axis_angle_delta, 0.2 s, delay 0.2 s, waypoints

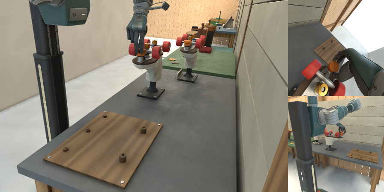R 478 -76 1019, 1 0 -100, 19 -98 0, 31, tips 8 24 123, 25 71 125, 6 70 125, -10 43 56, -22 42 51. Base. Camera 815 -921 1199, -32 86 -40, 93 36 5

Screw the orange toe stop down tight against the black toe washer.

position: 0.1 0.2 -0.1; rotation: 0.03 0.02 -1.00 26.2; gripper: 1.1; thumb: 1.8 1.9 -0.5; index: -0.3 -1.2 -0.3; middle: 0.0 -0.8 -0.3; ring: 0.0 0.1 0.0; little: 0.1 -0.1 0.0
base: 0.0 -0.1 0.0
